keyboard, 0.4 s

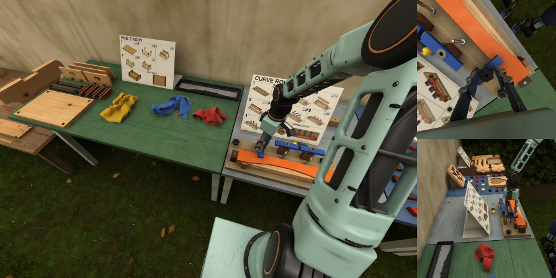R 254 615 440, 0 100 0, -70 0 -72, 46. Base. Camera 1528, 0 79 61, 100 0 0

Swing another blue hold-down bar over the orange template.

> d13 r29 w1 q3
